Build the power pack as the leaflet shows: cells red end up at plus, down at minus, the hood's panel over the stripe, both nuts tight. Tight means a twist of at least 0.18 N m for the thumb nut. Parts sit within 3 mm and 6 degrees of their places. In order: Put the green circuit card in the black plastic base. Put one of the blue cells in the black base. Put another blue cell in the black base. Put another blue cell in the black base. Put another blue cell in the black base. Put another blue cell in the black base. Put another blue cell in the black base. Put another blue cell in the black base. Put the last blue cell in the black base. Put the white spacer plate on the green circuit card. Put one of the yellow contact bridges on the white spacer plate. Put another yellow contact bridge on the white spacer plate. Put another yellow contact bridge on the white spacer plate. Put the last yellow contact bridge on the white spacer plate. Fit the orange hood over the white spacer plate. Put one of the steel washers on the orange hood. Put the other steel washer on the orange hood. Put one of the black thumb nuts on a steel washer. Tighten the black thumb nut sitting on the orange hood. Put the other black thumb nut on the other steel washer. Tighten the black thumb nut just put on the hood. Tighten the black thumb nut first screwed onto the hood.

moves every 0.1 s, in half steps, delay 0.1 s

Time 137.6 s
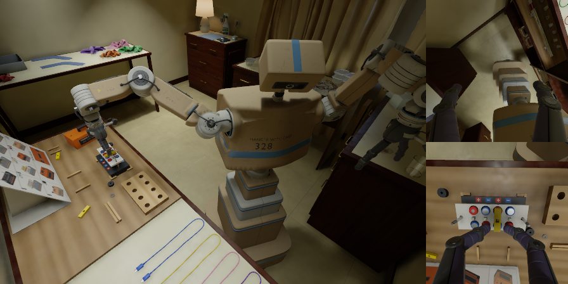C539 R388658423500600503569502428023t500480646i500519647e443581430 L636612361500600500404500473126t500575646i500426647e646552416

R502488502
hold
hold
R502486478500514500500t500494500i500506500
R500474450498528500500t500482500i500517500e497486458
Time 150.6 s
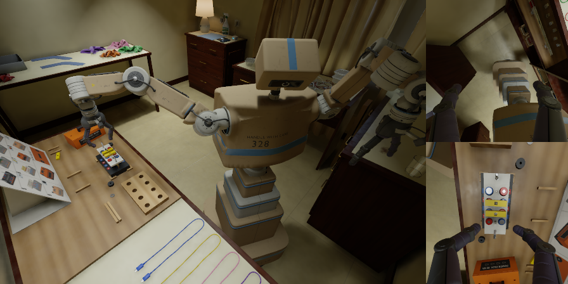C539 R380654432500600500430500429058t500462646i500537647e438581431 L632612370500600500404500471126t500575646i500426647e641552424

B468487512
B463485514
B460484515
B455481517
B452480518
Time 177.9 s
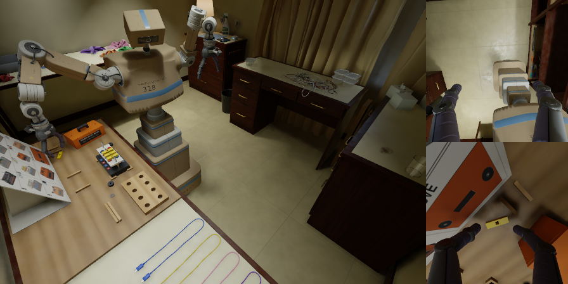C539 R316677439500600500493500600058t500462646i500537647e308576485 L502612532500600500429500430126t500575646i500426647e484552585

R500492506500452500500
R500494504498472500500
hold
R500496504
hold
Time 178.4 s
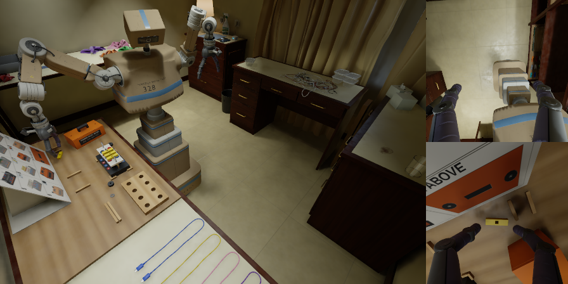C539 R316676439500600500470500595058t500462646i500537647e309574486 L502612532500600500429500430126t500575646i500426647e484552585

hold
R500508502500500500500
R500520500500498500500
R500526500
R500522502
R500516502500500500500
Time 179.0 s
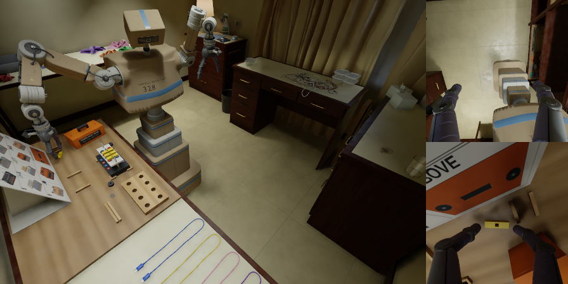C539 R316681439500600500469500595058t500462646i500537647e308577484 L502612532500600500429500430126t500575646i500426647e484552585

R500510504
hold
hold
R500500502
Ri500503501
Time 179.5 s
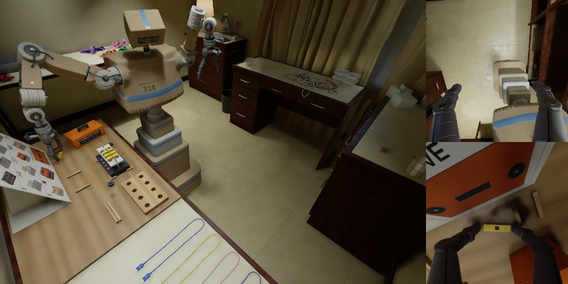C539 R316683439500600501469499595056t500462646i500535646e308578483 L502612532500600500429500430126t500575646i500426647e484552585

Rt500505500i500496501
Ri500495500
Rt500505500i500495500
Rt500505500i500494500
Rt500501500i500499500
Rt500504499i500494499
Rt500506499i500491498
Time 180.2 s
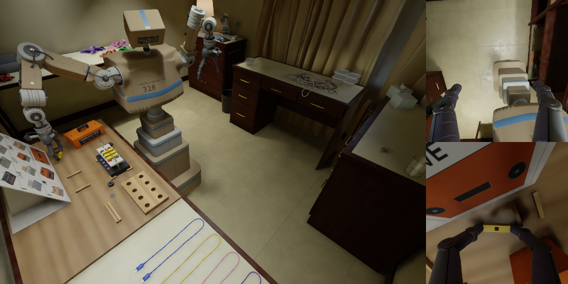C539 R316683439500600500469500595047t500468646i500531647e308578483 L502612532500600500429500430126t500575646i500426647e484552585

hold
Rt500506499i500490498
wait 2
R500492504
R500486504
R500476502
R500464502
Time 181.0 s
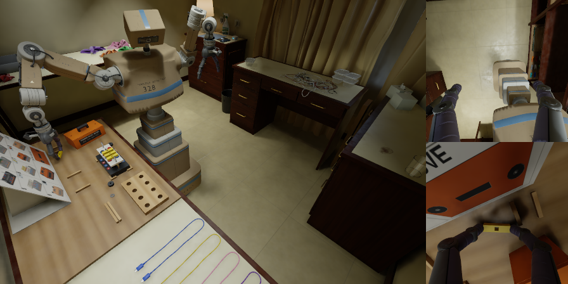C539 R316681439500600500469500595046t500468646i500530647e308577484 L502612532500600500429500430126t500575646i500426647e484552585

R500448502
R500440502
R500450504
R502468504
R500482502
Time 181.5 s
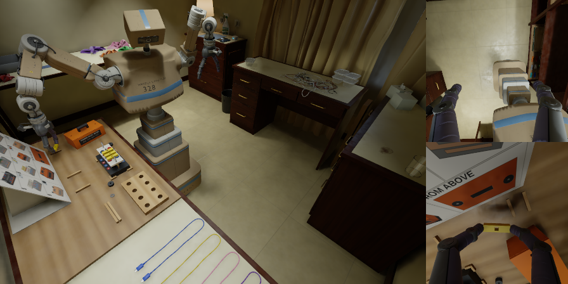C539 R316669439500600500469500595046t500468646i500530647e311571488 L502612532500600500429500430126t500575646i500426647e484552585

hold
hold
hold
R528490500500514500500
R556480498500528500500
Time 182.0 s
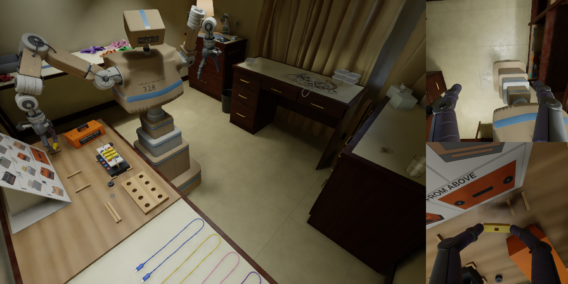C539 R320667438500600500476500597046t500468646i500530647e311570488 L502612532500600500429500430126t500575646i500426647e484552585

R572476497500536500500
R572476497500536500500
R575476495500536500500
R575474495500536498500
R575474495500538498500
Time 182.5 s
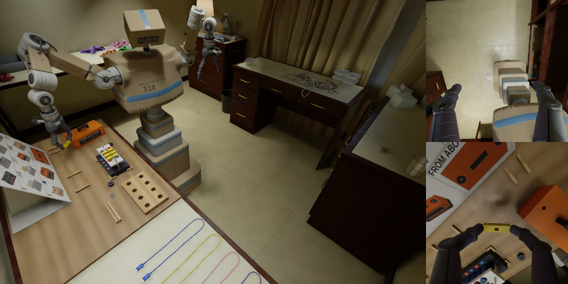C539 R338662437500600500506500600046t500468646i500530647e316569483 L502612532500600500429500430126t500575646i500426647e484552585

R574476497500538498500
R576476498500538500500
R577476496500538500500
R575476495500536498500
R575478495500538498500
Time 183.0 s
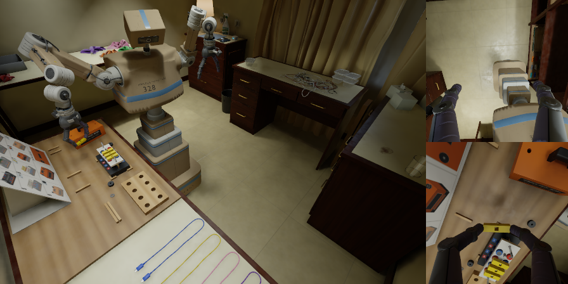C539 R358656436499600500539500592046t500468646i500530647e324566476 L502612532500600500429500430126t500575646i500426647e484552585

R574484497500538498500
R577492496500538498500e541506461
R577502496500538498500e540516453
R568514497500534498500
R546524499498522498500
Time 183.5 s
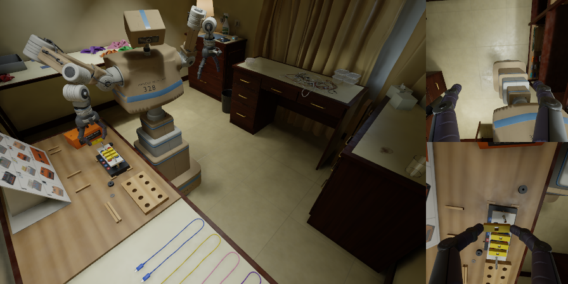C539 R377656434499600501568500574046t500468646i500530647e336567466 L502612532500600500429500430126t500575646i500426647e484552585

R524530502498510498500
R508522503
hold
hold
hold
